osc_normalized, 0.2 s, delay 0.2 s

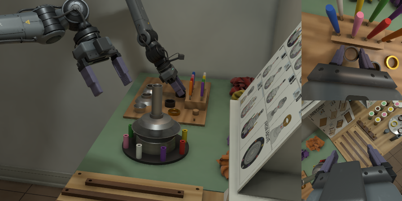R 371 -335 1197, 56 -32 -77, -50 -87 0, 94. L 476 431 895, 60 0 -80, 0 -100 -1, 45. Camera 635 -1253 1561, -16 91 -39, 98 19 2

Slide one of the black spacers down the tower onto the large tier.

[0.000, 0.000, 0.000, 0.000, 0.000, 0.000, -1.00, -0.090, -0.274, 0.179, 0.002, -0.007, -0.044, 0.25]
